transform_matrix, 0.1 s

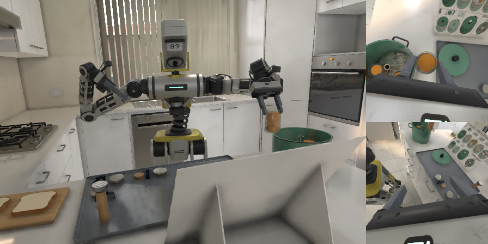R 260 -256 309, 33 76 -56, 91 -11 40, 110. L 484 362 246, 64 6 -77, 9 -100 0, 53. Base. Camera 1376 -3 430, -97 2 -23, 4 100 -4
right matrix: -0.242 0.911 0.332 0.260 0.640 -0.108 0.761 -0.256 0.730 0.397 -0.557 0.309; gripper: 0.110
left matrix: 0.765 0.093 0.638 0.484 0.072 -0.996 0.058 0.362 0.640 0.001 -0.768 0.246; gripper: 0.053
base: 0.000 0.000 0.000

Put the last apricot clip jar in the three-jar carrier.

right matrix: -0.242 0.911 0.332 0.260 0.640 -0.108 0.761 -0.256 0.729 0.397 -0.557 0.309
left matrix: 0.756 0.179 0.630 0.488 0.138 -0.984 0.114 0.399 0.640 0.001 -0.768 0.251; gripper: 0.043
